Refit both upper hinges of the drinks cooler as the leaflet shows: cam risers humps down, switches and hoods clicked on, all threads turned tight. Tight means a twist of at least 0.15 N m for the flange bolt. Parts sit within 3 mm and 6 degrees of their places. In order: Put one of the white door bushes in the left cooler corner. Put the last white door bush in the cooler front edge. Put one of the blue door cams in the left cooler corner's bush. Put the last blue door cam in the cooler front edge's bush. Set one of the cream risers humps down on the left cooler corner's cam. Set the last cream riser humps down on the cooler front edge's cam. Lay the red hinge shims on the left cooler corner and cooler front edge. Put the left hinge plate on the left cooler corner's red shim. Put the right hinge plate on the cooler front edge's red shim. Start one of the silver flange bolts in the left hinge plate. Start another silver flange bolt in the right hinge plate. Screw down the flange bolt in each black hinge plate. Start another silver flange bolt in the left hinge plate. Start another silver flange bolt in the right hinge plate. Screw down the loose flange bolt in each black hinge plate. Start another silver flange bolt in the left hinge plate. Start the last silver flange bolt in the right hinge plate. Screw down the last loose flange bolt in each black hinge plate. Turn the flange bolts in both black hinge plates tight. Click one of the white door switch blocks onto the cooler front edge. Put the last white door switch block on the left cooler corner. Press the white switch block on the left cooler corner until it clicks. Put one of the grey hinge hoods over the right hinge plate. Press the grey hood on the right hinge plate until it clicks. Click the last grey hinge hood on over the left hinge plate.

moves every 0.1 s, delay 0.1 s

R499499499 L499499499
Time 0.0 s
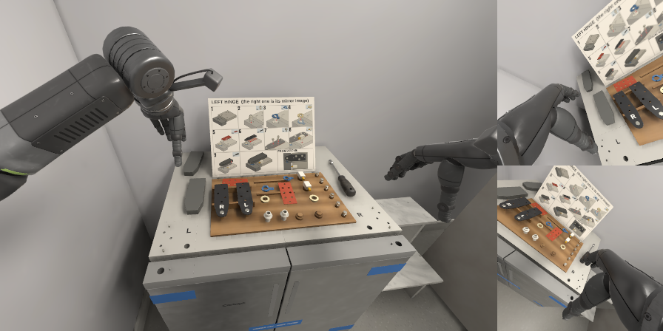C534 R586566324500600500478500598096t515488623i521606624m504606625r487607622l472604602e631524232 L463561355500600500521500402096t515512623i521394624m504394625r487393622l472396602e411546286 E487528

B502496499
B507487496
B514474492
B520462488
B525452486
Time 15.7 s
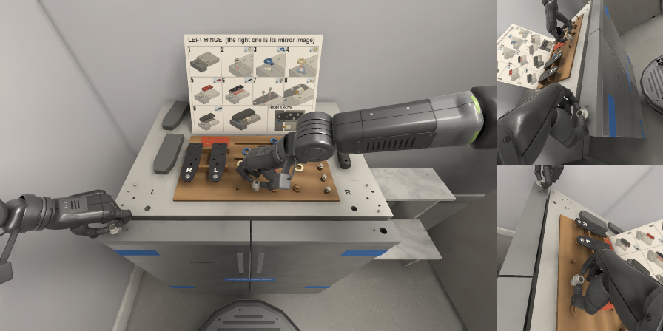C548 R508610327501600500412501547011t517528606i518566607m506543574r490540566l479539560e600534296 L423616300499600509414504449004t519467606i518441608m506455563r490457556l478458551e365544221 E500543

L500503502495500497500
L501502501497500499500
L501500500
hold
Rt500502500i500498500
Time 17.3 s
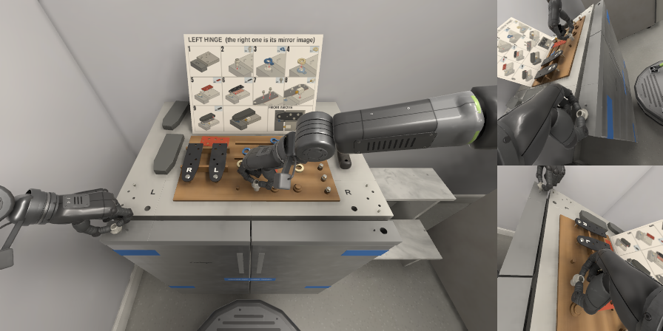C548 R508610327501600500412501547003t518533606i518559607m506543570r491540563l479539556e600534296 L423618301502600502414503449004t517467607i518441607m506455563r490457556l478458551e365547224 E500543

Rt500505498m500500497r500500497
Ri501493497m500500497r500500497l500500498
R501497499 L501500499
R501493499m500500497r499501497l500500498 L501502499499500500500
R501488500 L501504499
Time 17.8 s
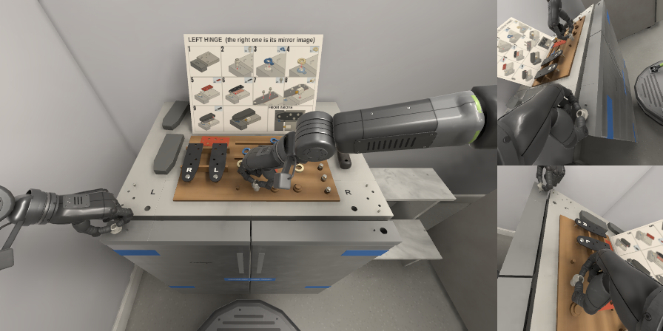C548 R508609327501600500412501548003t518533606i518559608m506543566r491540559l479540553e600533296 L423618301503600502414503449004t517467607i518441607m506455563r490457556l478458551e365547225 E500543

R501485500 L501505500499500500500
R505482498501500500500m500501498r500501499l500501499 L501504500t500497499i500503499
R512480495 Lt500500499i500501500
R525482490502500499500e520487481 Lt500501500i500499500
R540488485502500499500m500501499r500501499l500501499e531488471 Lt500502500i500498500
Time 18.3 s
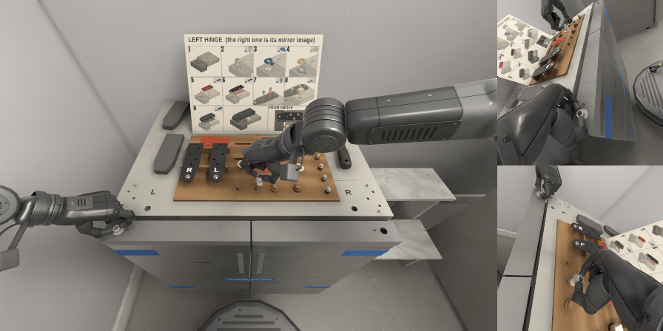C548 R511602326501600501412500547003t518533606i518559608m506544563r490541557l478541552e602530293 L423620301503600501414503449005t517467606i518441608m506455563r490457556l478458551e365548226 E500543

R550494482503501499500e540492462 L501495499t500501500i500500499
R554498480503501499500e539493457 L501489499t500501500i500499500
R554499480502500498500 L502479500t500506500i499493500m500501502r500501502l500501501
R553499480502500498500 L503470502500501500500t499511500i498488500m500501506r500503503l501502503
R553500481502501498500 L513469509t499508500i499491500r500503505l501502506
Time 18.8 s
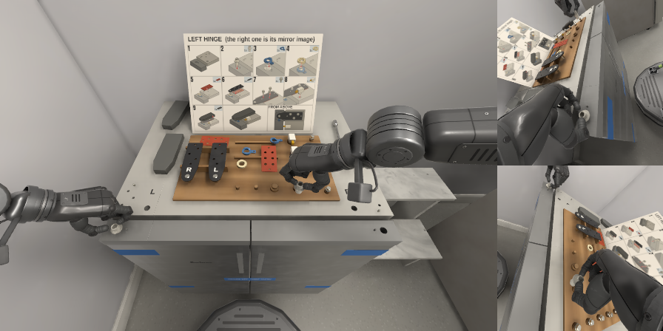C549 R535599317503600506412500548004t518533606i518559608m506545562r490542556l478542551e620526274 L423614301503600501414503449011t517472606i518436608m506456564r490457557l478458551e365547224 E500543

R555500481503501498500 L528474522500501500500m500500506r500501506l500501503
R554500481502500498500 L541485531500502500500m500500506r500500505
R554500481502500498500 L546492537t500499500r500501503l500500502
R553501481502500498500 L547497537499501501500r500500502e513532564
R553502481502501498500 L547499537500501501500m500500501r500500502
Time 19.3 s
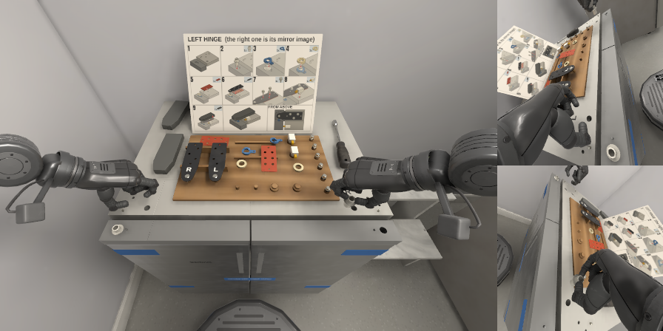C549 R562599308505599511413499549004t518533606i518559608m506545562r490542556l478542551e638542244 L439605314503600501413503451021t517478606i517429608m506456573r490460564l478460556e366558241 E500543

R551507482502501498500e500558444 L547499537l500500502
R546514483502501497500e494548451 L547500537500501500500
R536521487 L546499537500501500500r500500501
R521524493501500498500 L545500536501502501500l501500501
R509523498 L546500536
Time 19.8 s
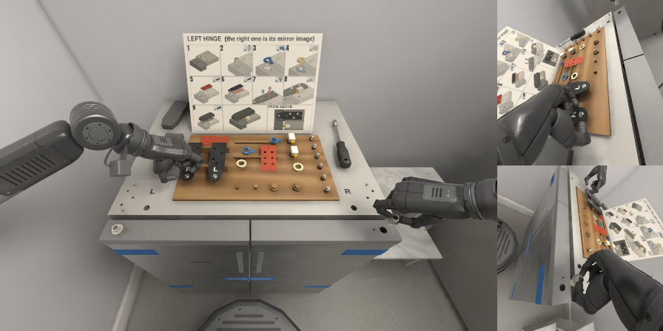C549 R583606300508599515413500550004t518533606i518559608m506545562r490542556l478542551e638568217 L462605332501600500412501453020t517477606i517429608m506456574r490460566l478460559e378569272 E500543

R502519499 L546500537l501501501
R500512500 L546499537500501500500
L546499537e546498538
L545500535501502500500
L543502534
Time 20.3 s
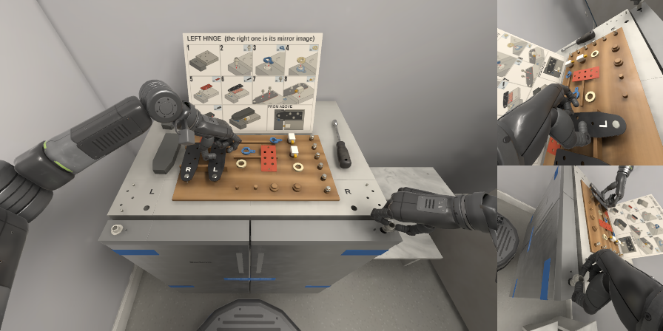C549 R585613299509598515413500550004t518533606i518559608m506545562r490542556l478542551e637570213 L486605350500600499411500455020t517477606i517429608m506456574r490460566l479461560e400571293 E500543

L536505529501501500500
L527509522
L516511514
L507513506501500500500
L501511502
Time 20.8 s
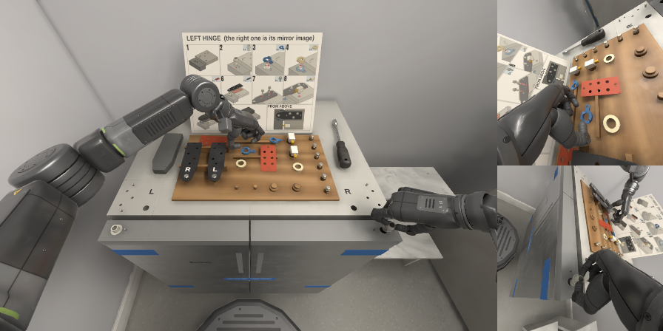C549 R584613299509599515413500550004t518533606i518559608m506545562r490542556l478542551e636570213 L501610362500600500410500456020t517477606i517429608m506456574r490460566l479461560e420572303 E500543

R499499499
hold
hold
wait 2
R498498499 L498499498
R497498499 L497499498
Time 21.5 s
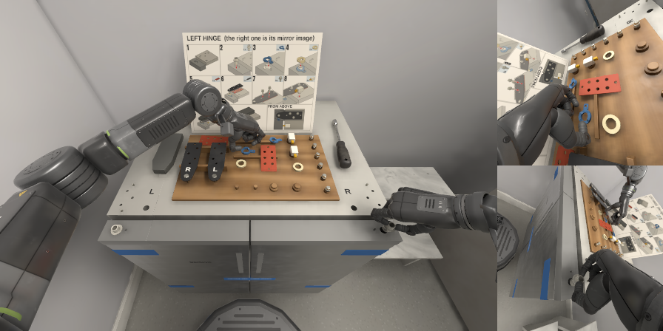C549 R584613299509599515413500550004t518533606i518559608m506545562r490542556l478542551e636570213 L501612362500600500410500456020t517477606i517429608m506456574r490460566l479461560e420573303 E500543

hold
hold
R499499500
hold
hold
R500500499501501501500 L500501500
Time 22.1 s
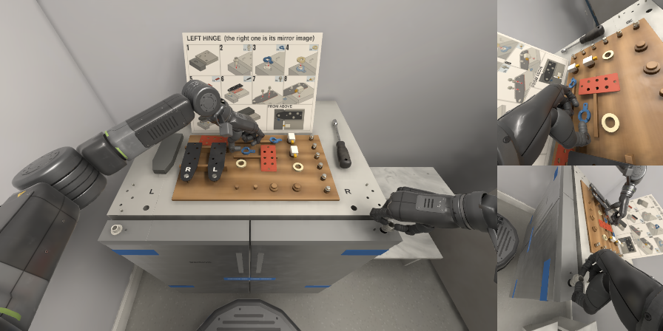C549 R584613299509598515413500550004t518533606i518559608m506545562r490542556l478542551e637570214 L500612362500600500410500456020t517477606i517429608m506456574r490460566l479461560e420573303 E500543

R501502499502501502500 L500503500499501500500
R501503499502501503500 L500505499
R500503499 L500505499
R498502498 L500505499
R497501497 L499505499
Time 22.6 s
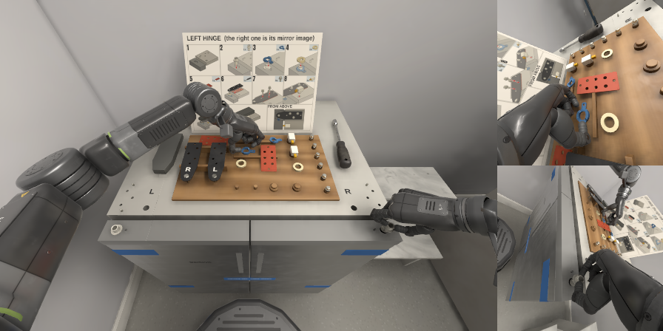C549 R584614299506598517414496551004t518533606i518559608m506545562r490542556l478542551e636572211 L501614362500600499410499457020t517477606i517429608m506456574r490460566l479461560e420574303 E500543

R498500498499500501500 L499504499
R500500500496500502500
R501501502493500503500
R501502503491500505500
R501503503492500505500
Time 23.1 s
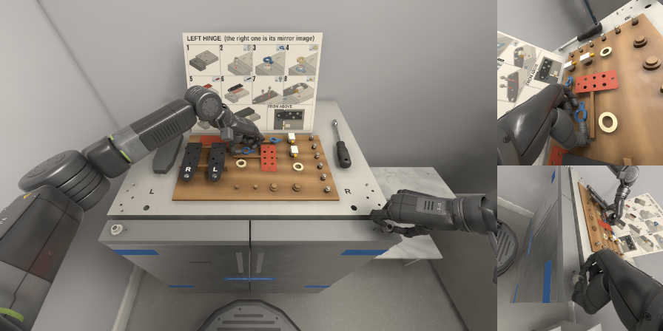C549 R584615299502599510414497551004t518533606i518559608m506545562r490542556l478542551e637569215 L501615362500600500410500457020t517477606i517429607m506456574r490460566l479461560e421575303 E500543

R501504502494500504500
R500503501496500502500e503489507
R500501500498500501500 Li499499501
hold
R499499499
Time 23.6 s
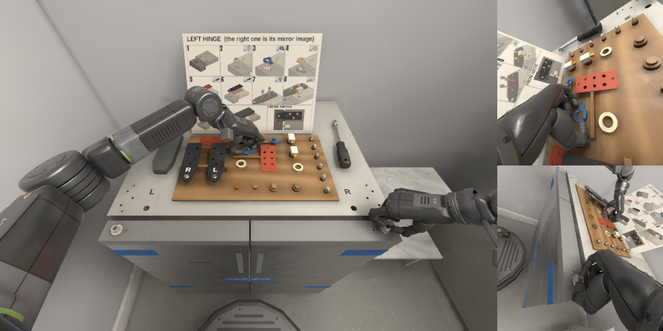C549 R585617300497600502414496551004t518533606i518559608m506545562r490542556l478542551e638566218 L501616362500600500410500457020t517477606i517429607m506456574r490460566l479461560e421575303 E500543

Lt501495500i501504501
hold
Li501505500
Rt499504498i501493496r499501500 Li500505500
Lt500502500i500501500
